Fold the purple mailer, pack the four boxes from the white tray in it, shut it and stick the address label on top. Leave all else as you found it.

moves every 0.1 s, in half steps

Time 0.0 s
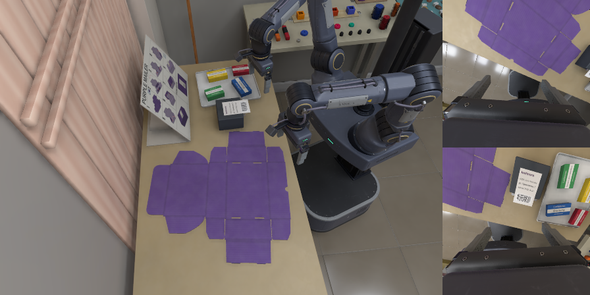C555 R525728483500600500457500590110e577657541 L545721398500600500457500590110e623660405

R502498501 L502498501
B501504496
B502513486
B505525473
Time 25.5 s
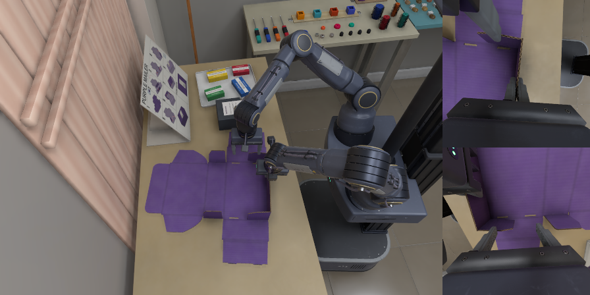C555 R511766425501600500400501502085e557688485 L532775405495596526600505497003e578668348

hold
hold
L500498500
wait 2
R494490500500500502500
R474468500500500504500
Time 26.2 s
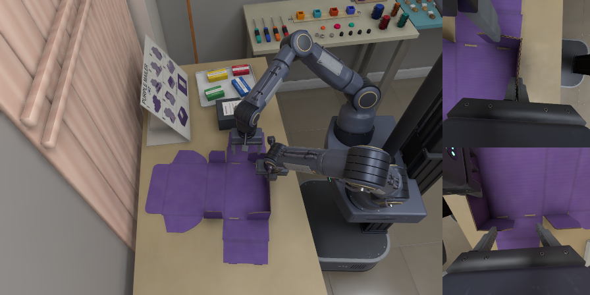C555 R511765425500600500400500503085e557688485 L531775405495596526600506497003e578668348

R448464501500500506500
R426484501500500508500
R414504503500500510500
R410510503500500512500
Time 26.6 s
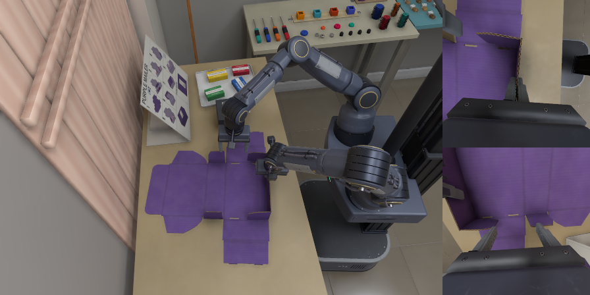C555 R499761425496600500400496502085e554692480 L531775405495596526600506497003e578668348

R422520503500500510500
R444536501500500508500
R464552501 L502500500
R482560500e482540498
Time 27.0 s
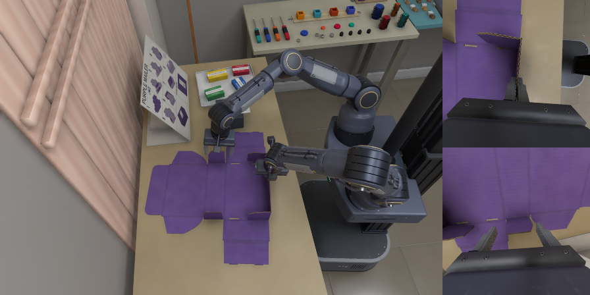C555 R484767425490600500401490503085e549700474 L531775405495596526600506497003e578668348

R494550502
R500524502
hold
R502498500
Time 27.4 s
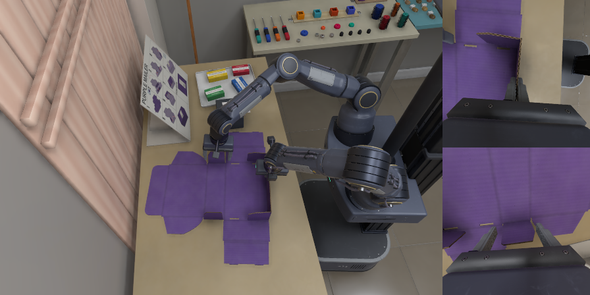C555 R482775426490599500401490503085e548704475 L531775404495596526600506497003e578668348

hold
hold
R514498502
R526496502
R528488502500502498500
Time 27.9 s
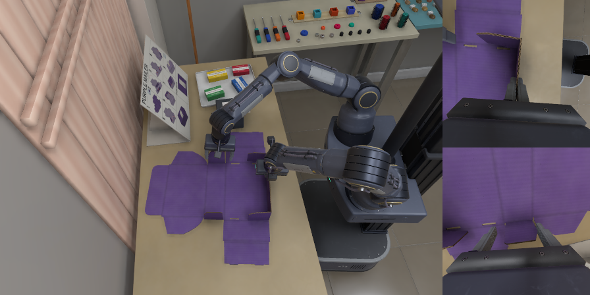C555 R484775426489599500401489503086e548702477 L531775404495596526600506497003e578668348

R528482500
R532474497500500494500
R536472499500498490500
R542470497500500488500
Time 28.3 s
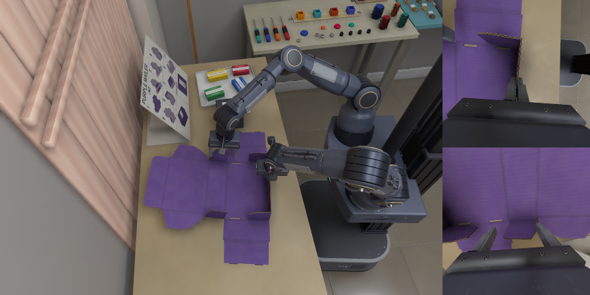C555 R489770426492600500400492503087e551697478 L532775404497597526600504496003e578668348

R548474497500500488500
R554480497500500488500
R554488499500500488500
R554494499
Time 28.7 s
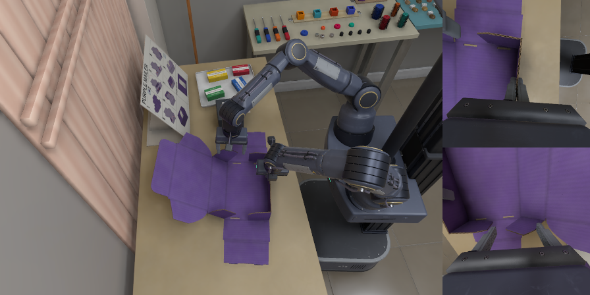C555 R498764425497600500400497504086e554692481 L532775404497596526600504496003e578668348

R552500499
R548506499
R544512499500500494500
R540518497
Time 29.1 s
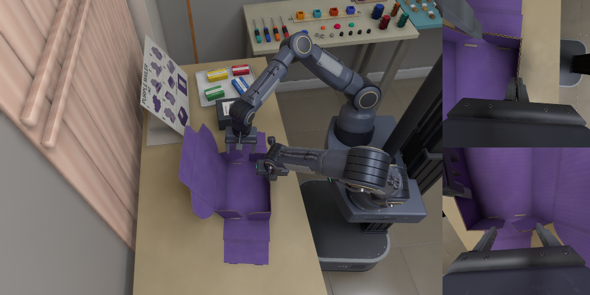C555 R506764425498600500400498504086e557688484 L532775404497596526600504496003e578669347

R534522497e498506510
R522520500
hold
hold
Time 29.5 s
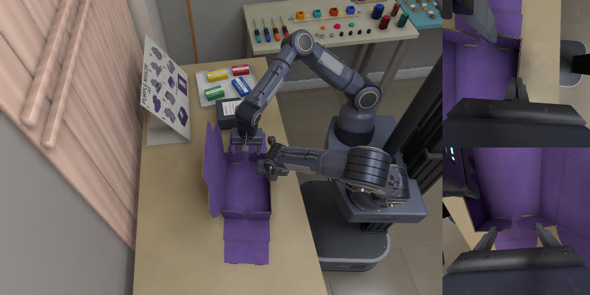C555 R511765425498600500400498504085e558688485 L532775404497596526600504496003e578669348

hold
L500500500500500500500
hold
hold
hold
L502498500500500500500
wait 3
R502514502500500494488 L500500500500500500540
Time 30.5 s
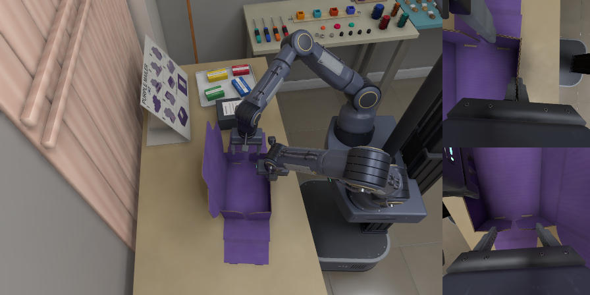C555 R511765425498600500400498504084e558688485 L532775404497596526600505495003e578669347

L500500500500500500540
L500500500500498500540
L500498500500498498540
L502498502500500498531
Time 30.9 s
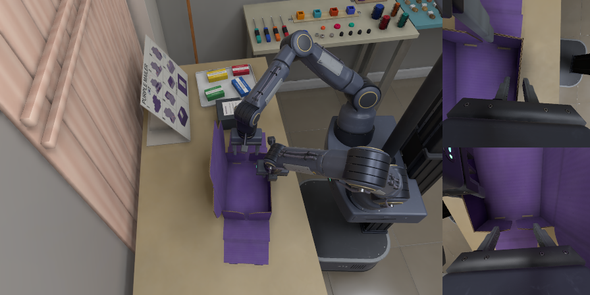C555 R511766425499600500400499503072e557688485 L532775404497596526600504496035e578669347

R502510502500500498500
hold
hold
L500496500
L500488496500500502500
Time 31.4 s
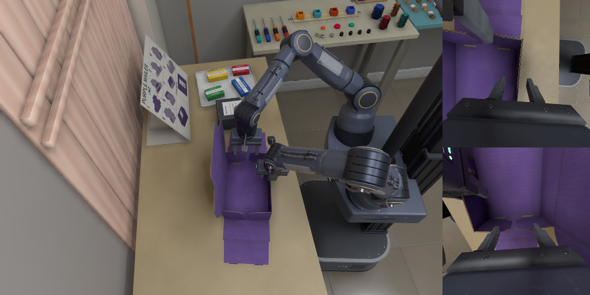C555 R511766425499600500400499503072e557688485 L532774404497596526600504496044e578669347

L502472492
L504444486500500502500
L502424476498494502500
R506510502 L493436460496472500500
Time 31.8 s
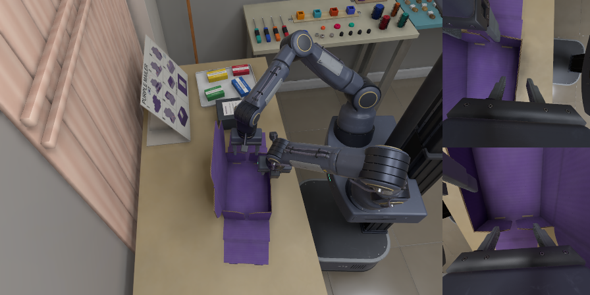C555 R511766425499600500400499503072e557688485 L532762400494597525600506500044e586665345

R510510502 L485464450496452498500
R512512502 L479484448494442498500
R514512500 L479490446494440498500
L479494446494438500500
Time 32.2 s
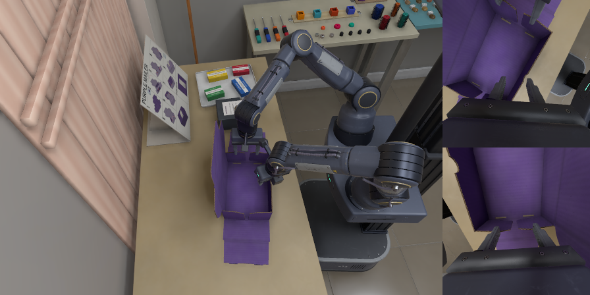C555 R511765425500600500400500504071e558688485 L528759389487598518591505541044e593661345

L479496448496438500500
R510514500 L479498448500438502500
L477500448502438506500
L479502450506440508500
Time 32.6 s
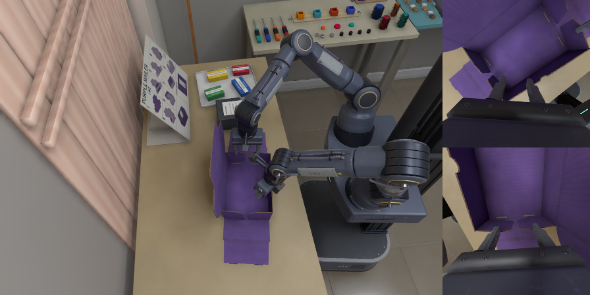C555 R512765425500600500400500504071e558688485 L522759378478597510563506577044e596660346

L481504452508440510500
L481506452510442510500
L479510452510440512500
L477518454510442512500
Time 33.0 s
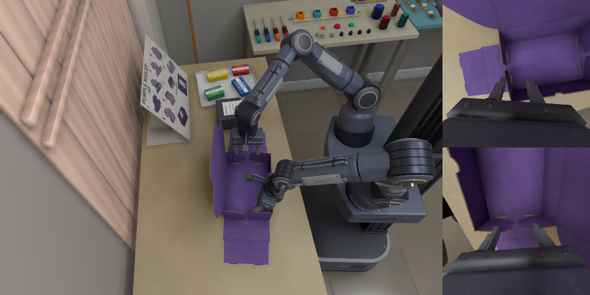C555 R512765425500600500400500504071e558688485 L518761367467594505524503597044e598660346

L473532460510448512500
L468560477506468508500
L464584493
L466584503500498500500
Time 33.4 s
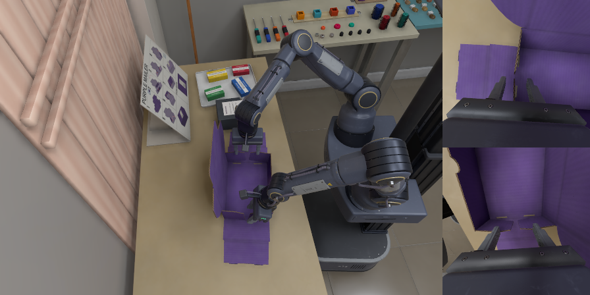C555 R512765425500600500400500504071e558688485 L511775363463593502505500600044e588663349

L474568502
L488536502
L498510500
hold
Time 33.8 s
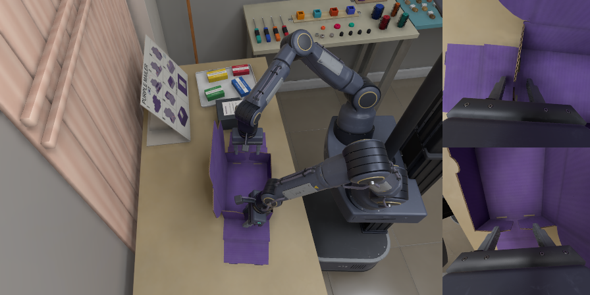C555 R512765425500600500400500504071e558687485 L508782363463593502505500600044e579667351

hold
hold
R506516500500498500488 L502498502500500500460
R506518500 L500498500500500500460
R506520500500500500500 L498498498498500500460
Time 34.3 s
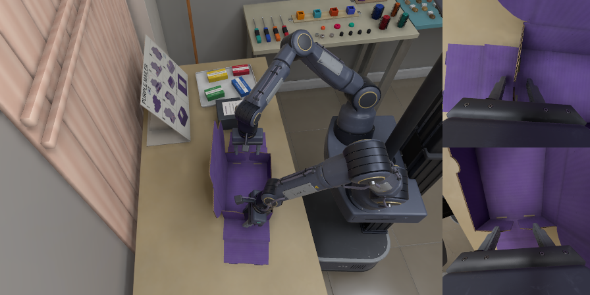C555 R512766425500600500400500503063e558688485 L508782363463593502505500600044e579667351

hold
hold
L502498502500500500471
hold
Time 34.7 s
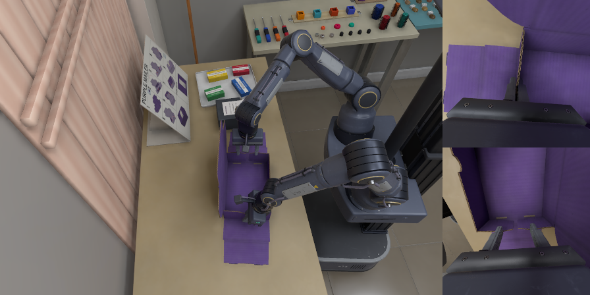C555 R512766425500600500400500503059e558688485 L508782363463593502505500600003e578667351

hold
hold
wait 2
R506514494 L500504492
R506514486 L498506484
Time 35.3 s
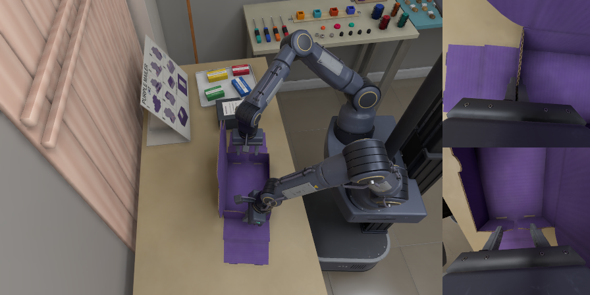C555 R512766424500600500400500503059e557688485 L508782363463593502505500600003e578667351

R506514480 L496510478
R504514480 L494514478
R504514486 L496514484
hold
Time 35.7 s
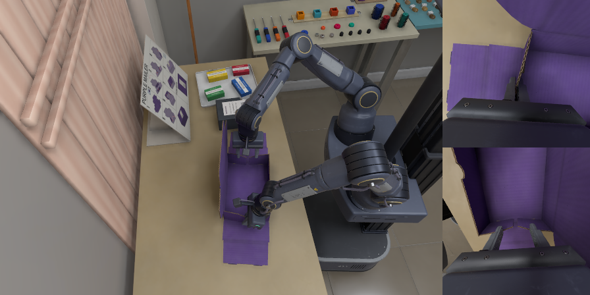C555 R512766421500600500400500503058e556689483 L507782360464593501504501600005e578668350

hold
hold
R510488516500514500460
R517468538500530500460 L496514494
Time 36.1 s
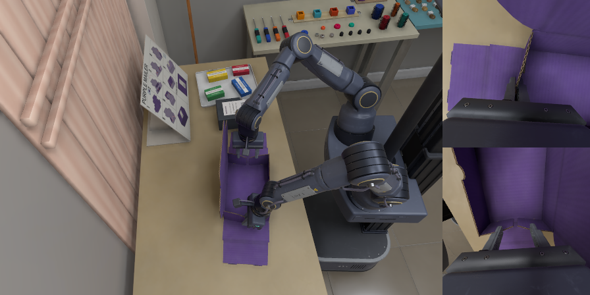C555 R513766422500600500400500507060e557688483 L507782360464593501504501600005e578668349

R517468556500544500460
R513488566500552500460 L496514496500502504500
R513502568500556500460
R513504568500560500460
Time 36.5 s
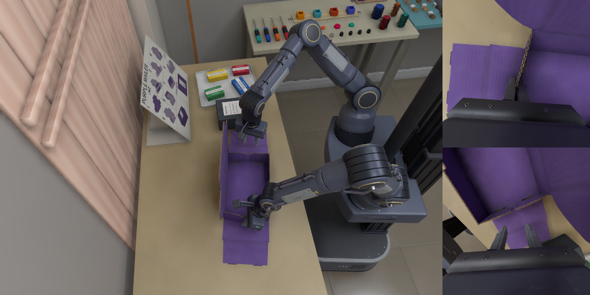C555 R516762435500600500409500542031e565681491 L507782360464593502504500600005e578668348

R511506568500560500468e531482538
R509508564500558500500
R505512560500558500500
R501514556502558500500
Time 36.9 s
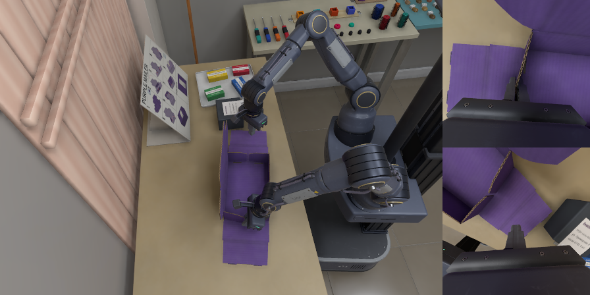C555 R518764449500600500435500576000e571677498 L507782360464593502504500600005e578668348

R497518552502558500500
R495520548502556500500
R495524548504558500500
R493526544504556502500
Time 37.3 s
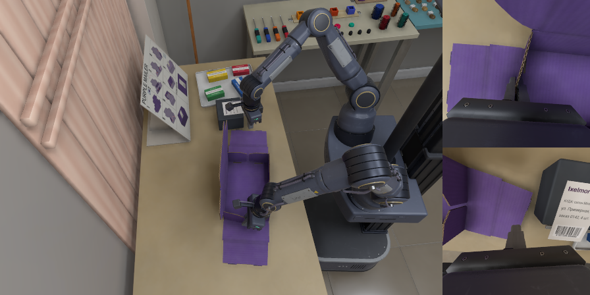C555 R517769460500600502473498596000e574676500 L507782360464593502504500600005e578668348

R493534540502554502500
R493546536502548500500
R496550522502528500500
R500544508
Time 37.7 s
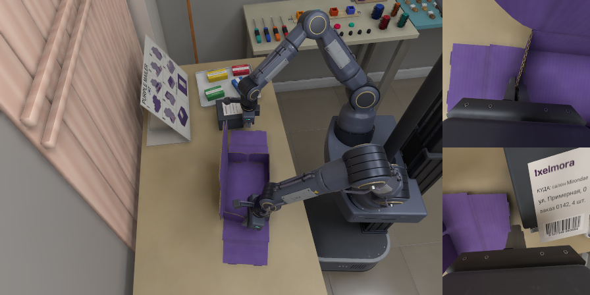C555 R515778467500600503506497600000e571677500 L507782360464593502504500600005e578668348

R502526500
hold
R500500500500500500500
hold
L498512498
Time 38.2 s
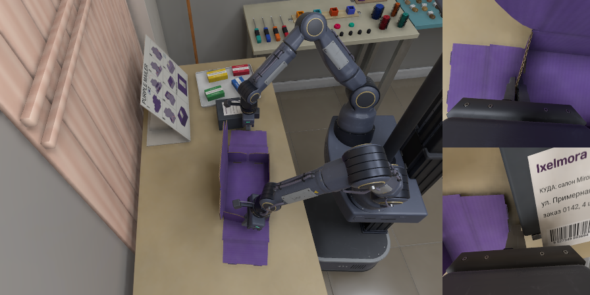C555 R515781468500600503506497600000e570679499 L507782360464593502504500600005e578668348

R502498498 L500504500
L504498506
L504496514
L504500518
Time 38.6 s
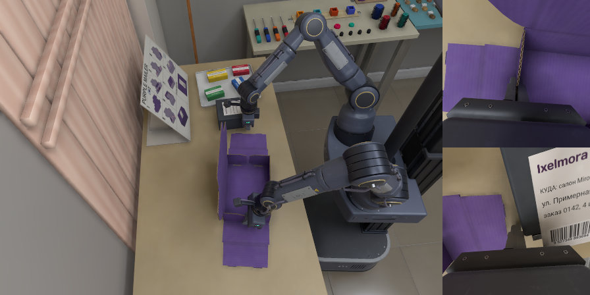C555 R515781467500600503506496600000e570679500 L507782361463593502505500600003e579667350

L500508514
L496516506
L496518504
L496518502
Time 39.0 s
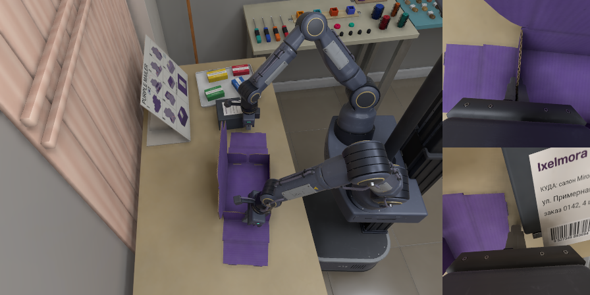C555 R515781467500600503506497600000e570678499 L507782363463593502506500600003e578668350

hold
hold
R502508496e496508506
R502516494
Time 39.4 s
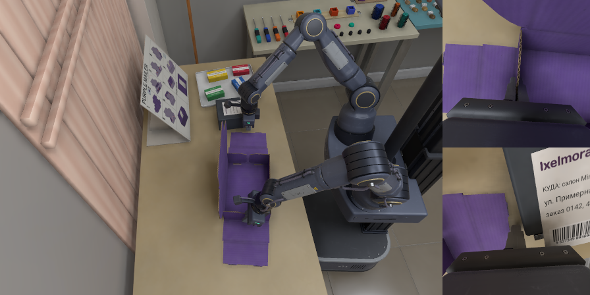C555 R515782467500600503506497600000e570679500 L507782363464593502506500600003e578668350

R502516494
R500508492
R500504490
R500500488
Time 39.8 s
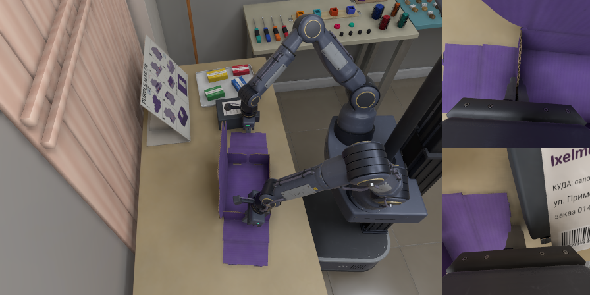C555 R515784465500600504506496600000e568681499 L507782363464593502506500600003e578668350

R500498490
R500492492
R500478492
R500462488
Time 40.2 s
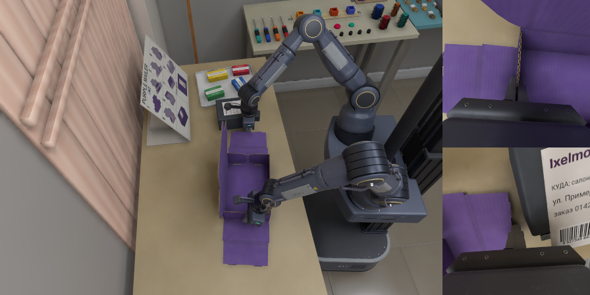C555 R515781465501600504506496600000e569680499 L507782363464593502506500600003e578668350

R500452482
R500450474
R497448462494500502500
R497450450488500502500
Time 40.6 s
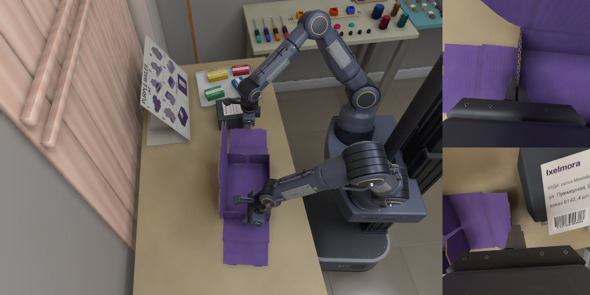C555 R515771460500600503506497600000e572676497 L507782363464593502506500600003e578668350

R497460442484500502500
R497472434480500500500
R495490424474500500500
R495506420470500502500
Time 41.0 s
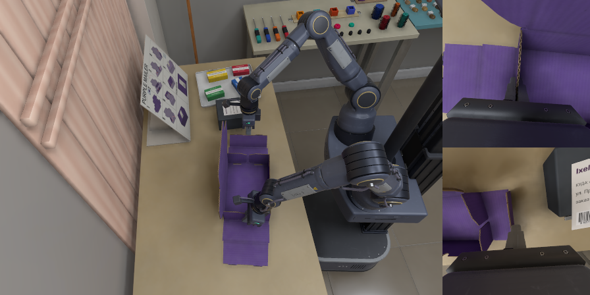C555 R514766449500600490507510599000e572676497 L507782363464593502506500600003e578668350

R497524434472500502500 L496516500
R499534452478500502500
R497542462
R499544466500500500500
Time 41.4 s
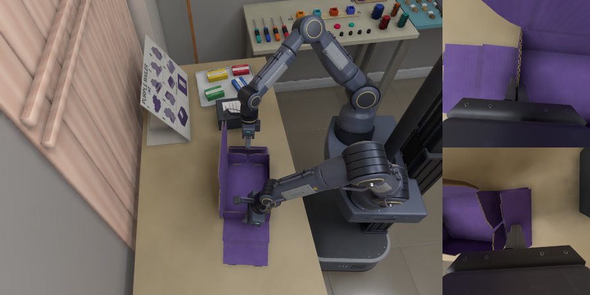C555 R513774436498597475506525597000e567680497 L507782363464593502506500600003e578668350

R500542472510500500500e470520470
R500538482514500500500e473516466
R500524492510500500500
R500506500
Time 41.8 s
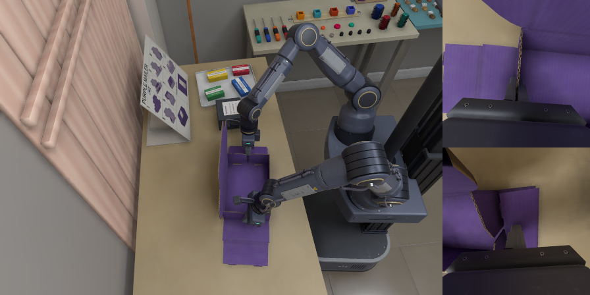C555 R513780433499598483506517598000e562683491 L507782363464593502506500600003e578668350

R502476518494500500500
R503452536490500500500
R505462558492500500500
R505488566500498500500
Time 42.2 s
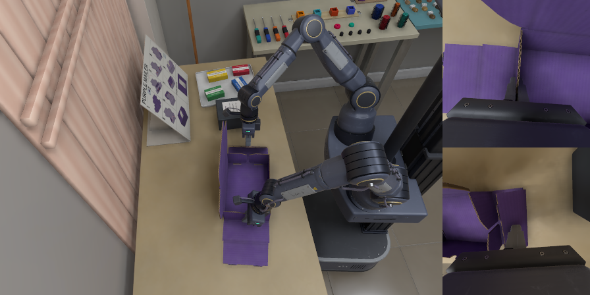C555 R514773442499597478506522597000e568680498 L507782363464593502506500600003e577668350

R505524556514500500500
R503550532528500498500
R502554514538500497500
R500538502538500497500
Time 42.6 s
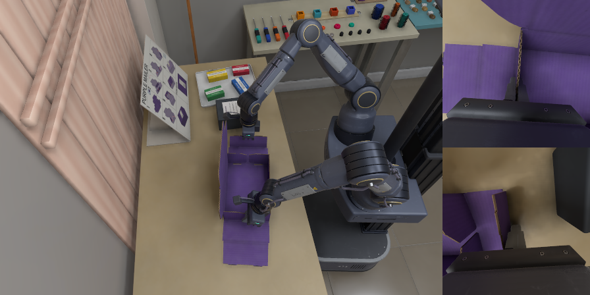C555 R514782448500600498506501600000e565681493 L507782363464593502506500600003e578668350

R500518494530500500500
R500504490520500500500
R500494490496500500500
R500488492472500502500
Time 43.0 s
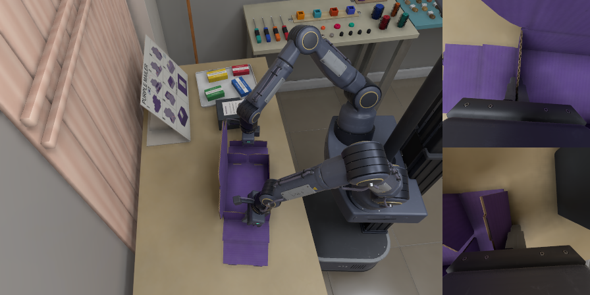C555 R514783447501600505506495600000e563681485 L507782363464593502506500600003e577668350

R500476488460500503500
R500464482458500503500e525500574
R500458474458500505500
R499458466456500505500
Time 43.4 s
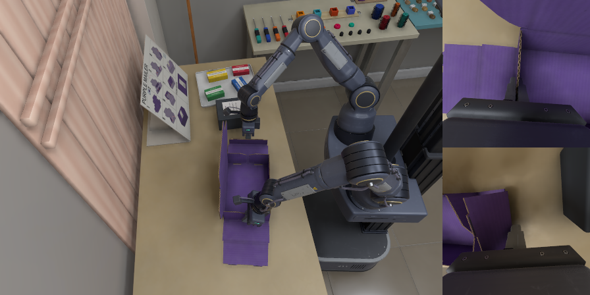C555 R514778446499598480506520598000e567681500 L507782363464593502506500600003e577668350

R499462458456500503500
R499468454456500503500
R497474452456500503500
R497480462458500503500
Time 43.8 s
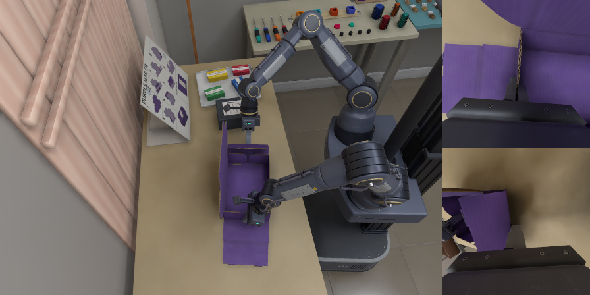C555 R513770437497585448506552585000e570685510 L507782363464593502506500600003e577668350

R499484468458500505500
R500488472462500505500
R500492482476500502500
R500494492490500500500
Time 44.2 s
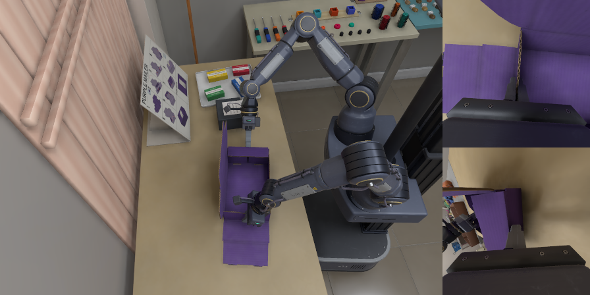C555 R513768432496573431504569573000e570694519 L507782363464593502506500600003e577668350

R500496498
hold
R502498500500500500540
R500494498498500500540
